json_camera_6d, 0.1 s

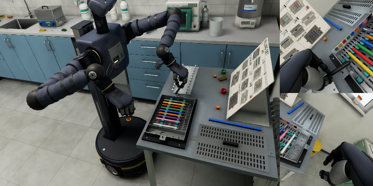R -53 87 915, 13 78 61, 85 23 -47, 5, tips 15 33 124, 16 61 125, 6 44 74, -10 40 66, -21 39 59. L 232 -41 1214, 13 77 63, -85 -23 47, 0, tips 15 -36 125, 16 -56 126, 7 -45 65, -10 -42 58, -22 -41 53. Base. Camera 1707, -13 -78 -61
{"right": {"position": [-0.053, 0.087, 0.915], "rotation": [0.506, -0.584, 0.635, 0.853, 0.226, -0.471], "gripper": 0.005, "thumb": [0.015, 0.033, 0.124], "index": [0.016, 0.061, 0.125], "middle": [0.006, 0.044, 0.074], "ring": [-0.010, 0.040, 0.066], "little": [-0.021, 0.039, 0.059]}, "left": {"position": [0.232, -0.041, 1.214], "rotation": [-0.503, 0.600, -0.622, -0.854, -0.233, 0.466], "gripper": 0.000, "thumb": [0.015, -0.036, 0.125], "index": [0.016, -0.056, 0.126], "middle": [0.007, -0.045, 0.065], "ring": [-0.010, -0.042, 0.058], "little": [-0.022, -0.041, 0.053]}, "base": [0.000, 0.000, 0.000]}

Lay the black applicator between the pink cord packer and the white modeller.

{"right": {"position": [-0.053, 0.087, 0.915], "rotation": [0.506, -0.584, 0.635, 0.853, 0.226, -0.471], "gripper": 0.005, "thumb": [0.015, 0.032, 0.124], "index": [0.016, 0.061, 0.125], "middle": [0.006, 0.044, 0.073], "ring": [-0.010, 0.041, 0.065], "little": [-0.021, 0.039, 0.060]}, "left": {"position": [0.223, -0.026, 1.197], "rotation": [-0.634, 0.551, -0.543, -0.761, -0.319, 0.565], "gripper": 0.000, "thumb": [0.016, -0.044, 0.123], "index": [0.017, -0.048, 0.124], "middle": [0.007, -0.045, 0.065], "ring": [-0.011, -0.042, 0.058], "little": [-0.021, -0.041, 0.053]}, "base": [0.000, 0.000, 0.000]}
